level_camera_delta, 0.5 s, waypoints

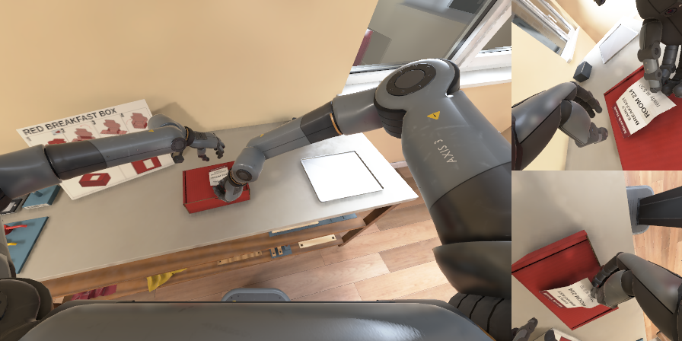R -124 549 368, -70 46 55, 16 85 -50, 0, tips 17 45 121, 24 56 124, 6 56 124, -13 52 121. L -170 525 481, -2 98 18, -90 6 -44, 30, tips 17 -24 124, 26 -70 125, 6 -71 125, -15 -70 121. Base. Head 0 52. Camera 669, 0 79 62, 100 0 0

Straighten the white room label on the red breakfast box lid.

R501516499491500503500t503507498i499493497m500497499r500500500 L512515486500500500499t500500500i500500500m500501500r500501500 B500500500
